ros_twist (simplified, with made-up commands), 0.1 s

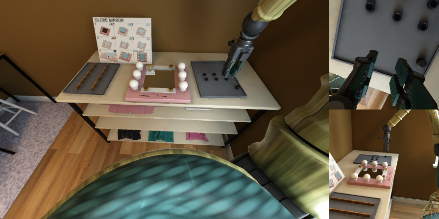R 533 -546 135, 1 1 -100, -27 -96 -1, 32. Base. Head -19 52. Camera 121 -25 521, 58 -20 -79, -33 -95 0

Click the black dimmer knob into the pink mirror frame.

twist: {linear: {x: -0.058, y: -0.224, z: -0.024}, angular: {x: 0.00, y: 0.00, z: -0.19}}
gripper: {position: 0.032}
cmd_vel: {linear: {x: 0.000, y: 0.000}, angular: {z: 0.00}}
head: {pan: 0.00, tilt: 0.00}
